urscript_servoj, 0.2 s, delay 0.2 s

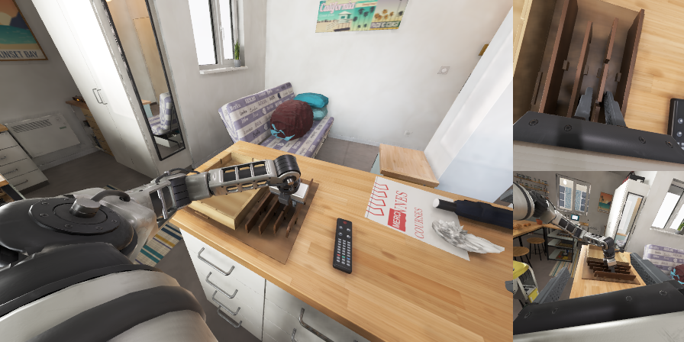R joints 34 26 -7 101 -64 87 -73, 417 -98 284, -12 99 -7, 90 14 42, 110. L joints 44 47 -50 102 -139 84 54, 520 268 34, 41 9 -91, 21 -98 0, 22. Torso joints 481. Base. Camera 106 59 472, 62 55 -56, 67 -75 0
servoj([0.5981, 0.4477, -0.1139, 1.7700, -1.1197, 1.5193, -1.2827]) # right
rq_move(0) # right
servoj([0.7732, 0.8129, -0.8699, 1.7748, -2.4214, 1.4637, 0.9386]) # left
rq_move(203) # left
set_torso([0.481])
set_base([0.000, 0.000, 0.0000])

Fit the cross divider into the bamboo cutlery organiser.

servoj([0.7682, 0.8121, -0.8716, 1.7686, -2.4256, 1.4534, 0.9375]) # left
rq_move(254) # left
set_base([0.000, 0.000, -0.0001])
